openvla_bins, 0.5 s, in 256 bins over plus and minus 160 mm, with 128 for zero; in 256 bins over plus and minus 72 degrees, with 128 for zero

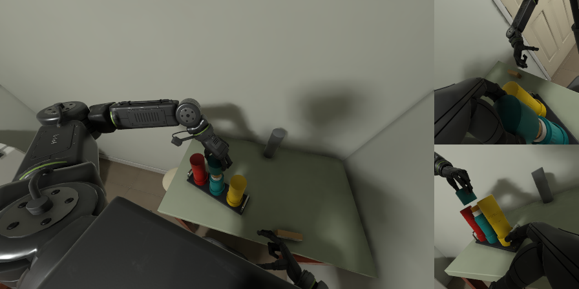R 138 337 466, -92 5 40, 22 -76 61, 77, tips 13 -6 105, 20 84 105, 5 84 105, -8 34 55, -18 32 50. L -2 66 506, 0 62 78, -86 -40 32, 53, tips 12 -4 104, 20 -70 105, 5 -70 105, -8 -35 47, -18 -35 42. Base. Head 23 52. Camera 676, 0 -62 -78

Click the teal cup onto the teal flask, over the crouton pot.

128 128 128 128 128 128 243 128 128 128 128 128 128 128 128 128 128 128 128 128 128 128 128 129 129 128 128 128 120 129 128 128 128 128 128 128 128 128 128 128 128 128 128 128 128 128 128 128 128
